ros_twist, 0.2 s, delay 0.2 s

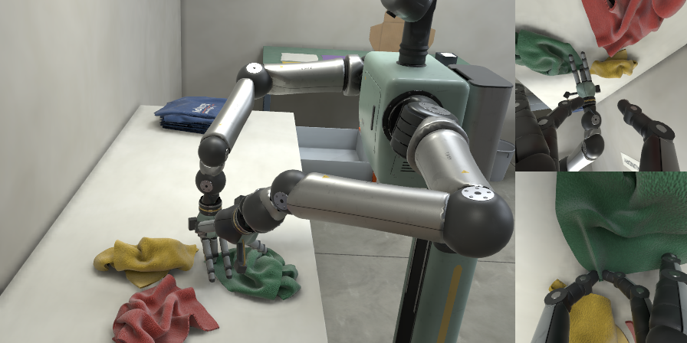R 517 37 819, 0 0 -100, -39 92 0, 1, tips 0 -12 144, 23 90 139, 0 7 146, -23 90 139. L 479 264 1032, 38 -67 -64, 92 28 26, 50, tips 0 34 145, 23 -103 129, 0 -33 146, -23 -101 131. Base. Camera 417 1241 1625, -1 -91 -41, -100 -1 5

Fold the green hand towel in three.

right_twist: {linear: {x: -0.010, y: -0.010, z: 0.063}, angular: {x: 0.00, y: -0.04, z: 0.00}}
right_gripper: {position: 0.000}
right_thumb: {thumb_x: 0.000, thumb_y: 0.000, thumb_z: 0.000}
right_index: {index_x: 0.000, index_y: -0.005, index_z: 0.003}
right_middle: {middle_x: 0.000, middle_y: 0.000, middle_z: 0.000}
right_ring: {ring_x: 0.000, ring_y: -0.009, ring_z: 0.007}
left_twist: {linear: {x: 0.000, y: 0.000, z: 0.000}, angular: {x: 0.00, y: 0.00, z: 0.00}}
left_gripper: {position: 0.050}
left_thumb: {thumb_x: 0.000, thumb_y: 0.000, thumb_z: 0.000}
left_index: {index_x: 0.000, index_y: 0.000, index_z: 0.000}
left_middle: {middle_x: 0.000, middle_y: 0.000, middle_z: 0.000}
left_ring: {ring_x: 0.000, ring_y: 0.000, ring_z: 0.000}
cmd_vel: {linear: {x: 0.000, y: 0.000}, angular: {z: 0.00}}
